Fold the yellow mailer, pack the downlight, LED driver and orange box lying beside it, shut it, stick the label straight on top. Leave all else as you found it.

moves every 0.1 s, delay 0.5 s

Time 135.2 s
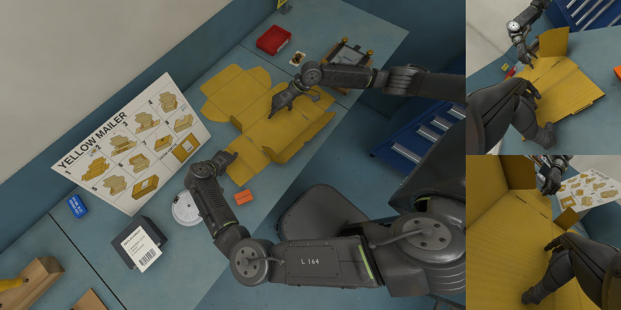C568 R545699375498600500408498460059t513489602i513584605m505537563r492534555l482532550e639651373 L493699319513598516437520425032t512492592i513432591m505463562r492466556l482467550e512638240

L515485513
R503513498i504491502 L516487514t502494497
L516489513501500498500
R504512499 L508492506503500497500t501497498
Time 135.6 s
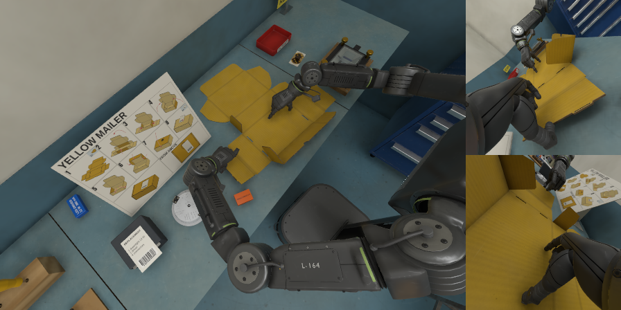C568 R545699375498600500408498460059t513489602i513584605m505537563r492534555l482532550e639650373 L495692320512598516437520425031t513491591i513432591m505463562r492466556l482467550e510635238

L497497497505500495500t501500499
L486507487505500495500t501502500
L480517481504500496500t499505501
L479529480503500497500t499505502
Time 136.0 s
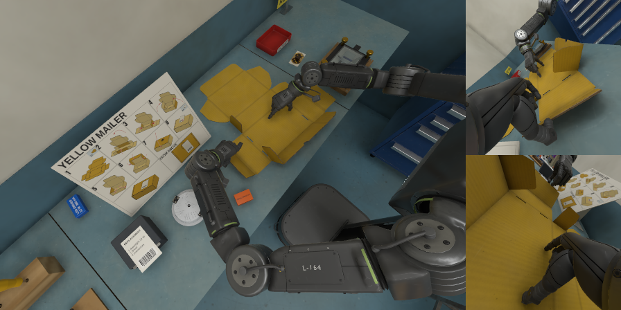C568 R545699375498600500408498460059t513489602i512584605m505537563r492534555l482532550e639650373 L498686323512598516437520425025t513486589i513432591m505463562r492466556l482467550e510633237

L481534483
R504512499 L488526489501500499500
L494514495
hold
